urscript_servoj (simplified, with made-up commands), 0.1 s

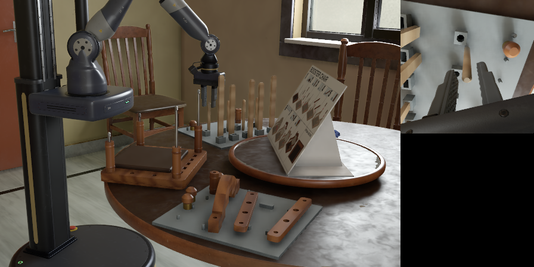R joints -28 46 91 0 43 -56, 458 210 126, 0 0 -100, -100 10 0, 28. Torso joints 546. Base. Camera 1184 -1518 535, -39 88 -27, 91 40 1
servoj([-0.4861, 0.8041, 1.5840, -0.0048, 0.7548, -0.9832])
rq_move(191)
set_torso([0.546])
set_base([0.000, 0.000, 0.0000])

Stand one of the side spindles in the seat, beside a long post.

servoj([-0.4862, 0.8339, 1.5851, -0.0051, 0.7220, -0.9826])
set_base([0.000, 0.000, 0.0002])
